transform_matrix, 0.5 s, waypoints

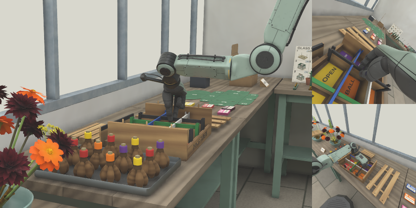R 440 -351 81, -1 -5 -100, -47 -88 5, 2, tips 20 45 148, 30 65 150, 9 65 150, -14 52 67. Base. Camera 776 1284 467, -16 -97 -20, -99 16 1
matrix: 0.884 -0.467 -0.012 0.440 -0.467 -0.883 -0.051 -0.351 0.013 0.050 -0.999 0.081; gripper: 0.002; thumb: 0.020 0.045 0.148; index: 0.030 0.065 0.150; middle: 0.009 0.065 0.150; ring: -0.014 0.052 0.067
base: 0.000 0.000 0.000

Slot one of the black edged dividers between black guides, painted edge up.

matrix: 0.884 -0.468 -0.011 0.440 -0.468 -0.882 -0.051 -0.351 0.014 0.050 -0.999 0.080; gripper: 0.006; thumb: 0.019 0.042 0.149; index: 0.031 0.067 0.150; middle: 0.009 0.067 0.150
base: 0.000 0.000 0.001
